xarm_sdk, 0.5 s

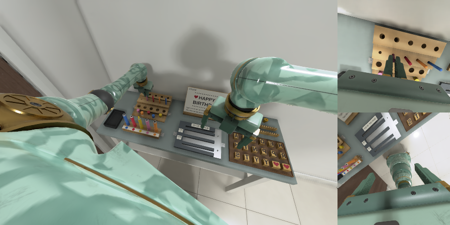R 348 25 1130, 0 0 -100, 0 -100 0, 110. L 506 529 891, 16 6 -98, 35 -94 0, 7. Base. Camera 93 45 1488, 50 36 -79, 59 -81 0
right.set_servo_cartesian([347.8, 25.5, 1130.1, 180.0, 0.0, 0.0])
right.set_gripper_position(850)
left.set_servo_cartesian([506.3, 528.9, 891.0, -180.0, -10.0, 20.5])
left.set_gripper_position(56)
base.move(0.0, 0.0, 0.0)

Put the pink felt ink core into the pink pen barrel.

right.set_servo_cartesian([347.7, 25.5, 1130.1, 180.0, 0.0, 0.0])
left.set_servo_cartesian([498.3, 520.7, 955.9, -180.0, -10.1, 20.6])
left.set_gripper_position(55)
base.move(0.1, 0.0, 0.0)
